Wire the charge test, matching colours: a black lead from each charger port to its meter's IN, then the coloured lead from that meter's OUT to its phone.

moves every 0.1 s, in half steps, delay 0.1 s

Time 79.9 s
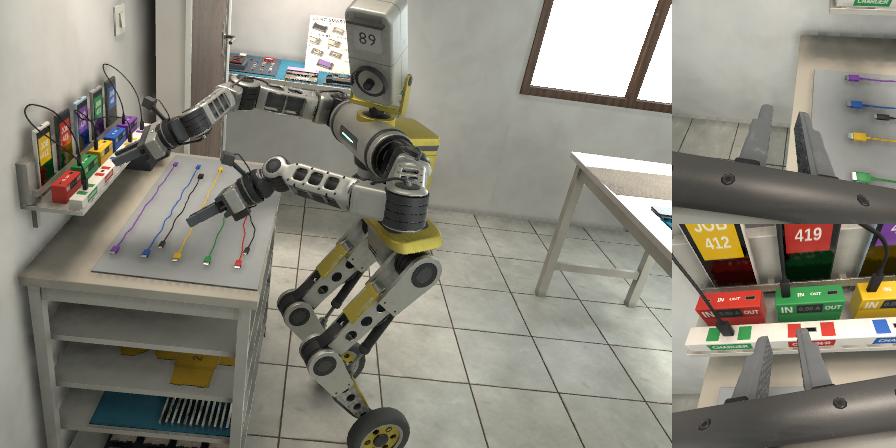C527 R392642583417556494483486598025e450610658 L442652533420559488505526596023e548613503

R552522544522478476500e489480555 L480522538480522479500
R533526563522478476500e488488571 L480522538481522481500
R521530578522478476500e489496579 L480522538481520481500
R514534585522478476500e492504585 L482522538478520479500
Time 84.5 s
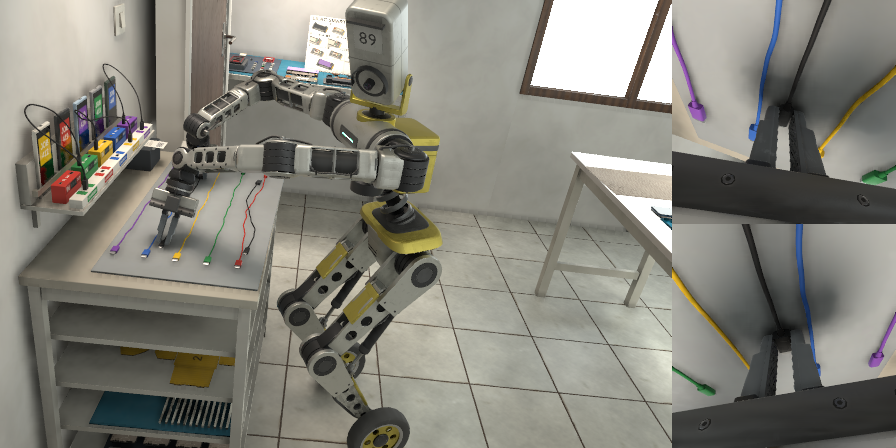C527 R417695694500591542400500500015e460622724 L416694579483589458598519500012e486624570

L500504500499518492500
L502504500498524488500
L502504500498528486500
L502506500498530486500
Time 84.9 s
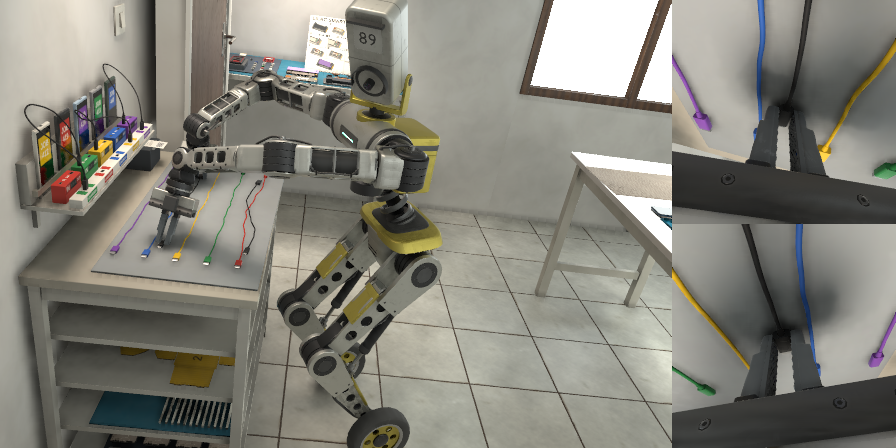C527 R417695694500591542400500500015e460622724 L416694579482590460598512483012e486624569

L502506500496530487500
L502506500495528485500
L502508500498526486500
L504510497498518490500
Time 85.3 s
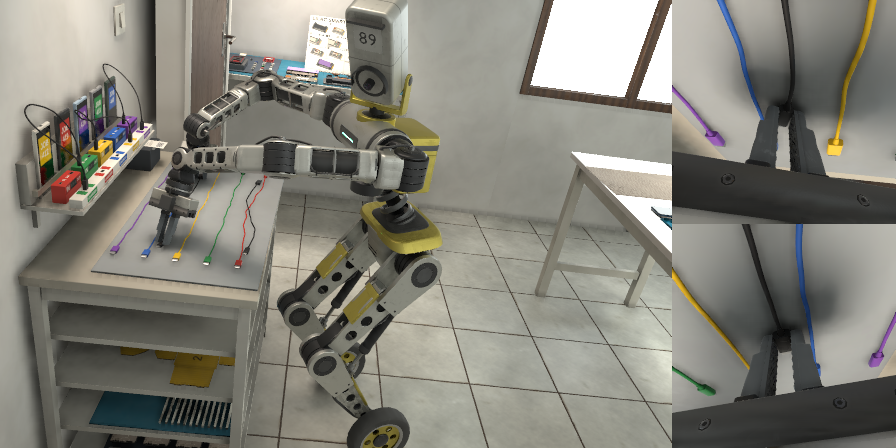C527 R417695694500591542400500500015e460622724 L415694580482590461593502462013e486624569

L504512497
hold
L502510498500502498494
L502510498500500498494
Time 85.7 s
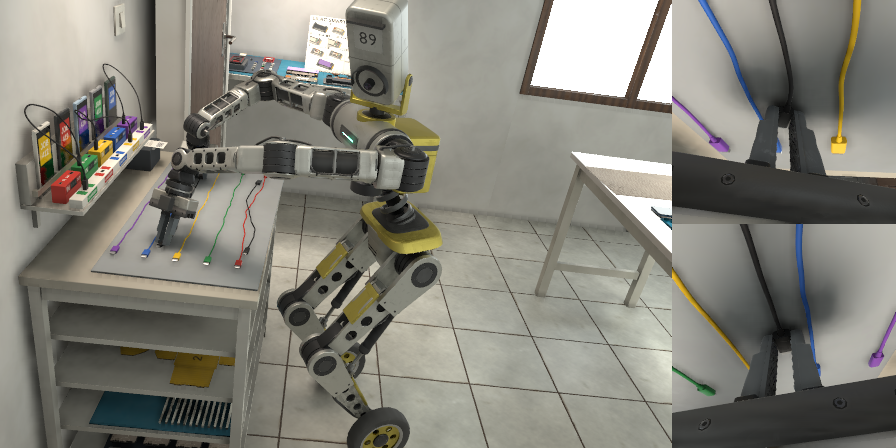C527 R417695694500591542400500500015e460622724 L415695580482591462591501459012e486624569

L502510498500500498494
hold
hold
R498492498 L502500502502500500500
R499482494498502502500 L503490504504496501500
